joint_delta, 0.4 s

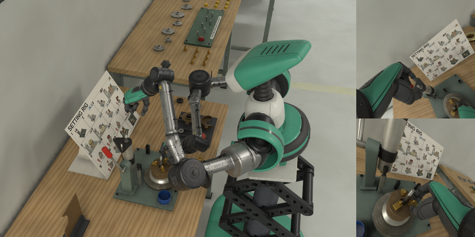R joints 98 -12 -97 95 48 -114 135, 413 152 107, 21 3 -98, 84 -52 17, 11, tips 16 35 124, 23 61 125, 7 60 125, -10 43 56, -22 42 50. L joints 114 52 -60 107 78 -103 48, 507 200 391, 0 0 -100, -100 1 0, 15, tips 15 -26 124, 15 -68 125, 6 -43 74, -10 -40 66, -21 -38 60. Torso joints 183. Base. Camera 88 1183 1321, 19 -71 -67, -96 -27 1

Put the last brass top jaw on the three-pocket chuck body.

R490502529464541508444489t502515495i499492497m500492497r500499500l501499500 L500500500501500500500501t500500500i500500500m500500500r500500499l500500500 B500500500
